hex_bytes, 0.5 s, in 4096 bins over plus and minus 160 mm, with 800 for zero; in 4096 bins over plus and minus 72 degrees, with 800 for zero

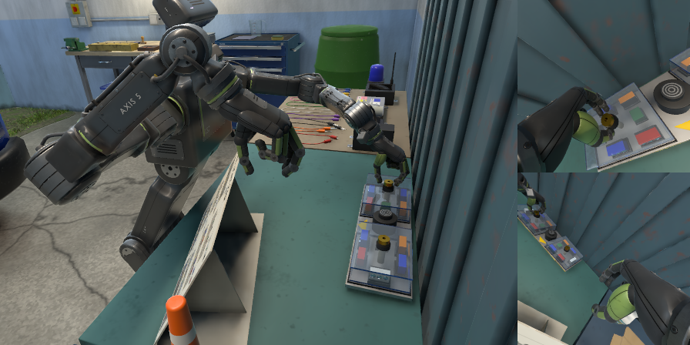R 1 278 529, 0 100 0, 100 0 -6, 46, tips 15 16 124, 24 77 126, 6 77 125, -10 40 66, -21 39 59. L 367 560 947, 0 100 -1, -96 0 27, 33, tips 15 -23 125, 24 -71 126, 6 -70 125, -10 -41 66, -22 -40 59. Base. Camera 660, -2 48 88, 100 5 0

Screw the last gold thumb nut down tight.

80080080080080080085A8008008008008008008008008008008008008008008008047ED8057FF8061E9A8D80080080080080080080080080080080080080680680F800800800
